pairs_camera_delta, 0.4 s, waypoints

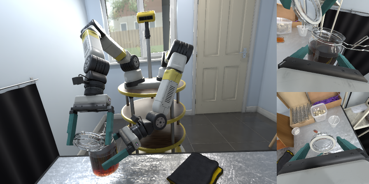R -151 151 431, 1 94 -35, -99 6 12, 110. L -138 246 540, -83 46 -32, -45 -21 87, 104. Camera 432, -9 -96 -28

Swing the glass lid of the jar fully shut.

R: position x=+0 y=+0 z=+0 rotation rx=-0.1 ry=+0.0 rz=+0.0 grip=-19 | L: position x=+0 y=+0 z=+0 grip=-10
